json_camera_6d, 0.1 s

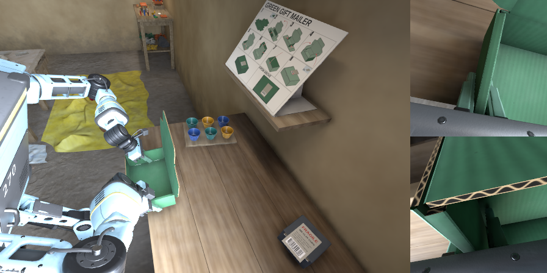R -186 270 785, 43 53 73, -32 -67 67, 22. L -266 105 950, 42 54 73, 33 66 -67, 12. Base. Camera 1553, 6 -72 -69
{"right": {"position": [-0.186, 0.270, 0.785], "rotation": [-0.842, 0.526, 0.121, -0.321, -0.667, 0.672], "gripper": 0.022}, "left": {"position": [-0.266, 0.105, 0.950], "rotation": [0.847, -0.522, -0.102, 0.328, 0.663, -0.672], "gripper": 0.012}, "base": [0.000, 0.000, 0.000]}

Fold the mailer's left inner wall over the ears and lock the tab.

{"right": {"position": [-0.186, 0.272, 0.787], "rotation": [-0.839, 0.529, 0.125, -0.320, -0.667, 0.673], "gripper": 0.022}, "left": {"position": [-0.267, 0.110, 0.956], "rotation": [0.842, -0.528, -0.106, 0.332, 0.664, -0.669], "gripper": 0.006}, "base": [0.000, 0.000, 0.000]}
